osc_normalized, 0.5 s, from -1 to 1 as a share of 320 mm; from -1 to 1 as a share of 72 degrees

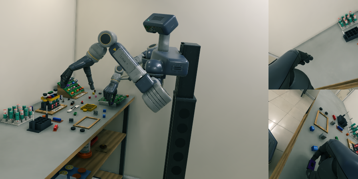R 321 -257 43, 0 0 -100, 37 93 0, 9, tips 15 30 124, 15 64 125, 6 43 71, -10 40 63, -21 39 57. L 394 428 329, 0 0 -100, -100 0 0, 96, tips 15 12 123, 21 -106 124, 4 -106 125, -13 -107 122, -28 -104 102. Base. Camera 133 1589 650, 2 -97 -26, -100 -5 9

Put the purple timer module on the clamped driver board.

[0.089, -0.357, 0.049, 0.004, -0.005, 0.096, 1.00, 0.000, 0.000, 0.000, 0.000, 0.000, 0.000, 0.000, 0.000, -0.015, 0.001, 0.003, -0.015, -0.002, 0.001, -0.010, 0.001, -0.001, 0.000, 0.000, 0.000, 0.000, -1.00, 0.000, 0.000, 0.000, 0.000, 0.000, 0.000, 0.000, 0.000, 0.000, 0.000, 0.000, 0.000, 0.000, 0.000, 0.000, 0.000, 0.000, 0.000]
